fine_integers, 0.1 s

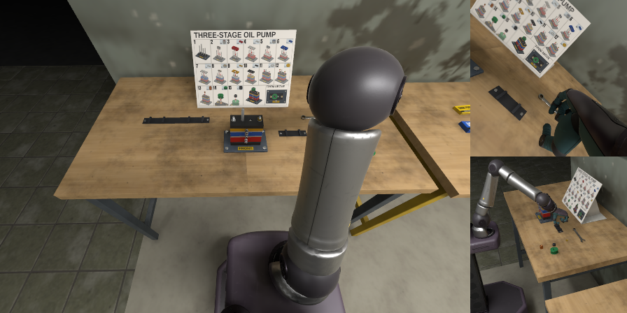R 547 -170 83, 1 1 -100, 98 19 1, 11, tips 17 29 107, 18 65 108, 6 44 74, -10 40 66, -22 39 60. Camera 14 155 593, 57 1 -82, 2 -100 0
54735,-16996,8305,19950,24243,237,1055,1724,2903,10656,1769,6524,10781,646,4391,7390,-992,4047,6602,-2161,3873,5987

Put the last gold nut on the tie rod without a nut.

55625,-22616,6029,21261,23122,29,1037,1723,2893,10657,1768,6530,10776,644,4393,7401,-997,4015,6564,-2120,3917,5953
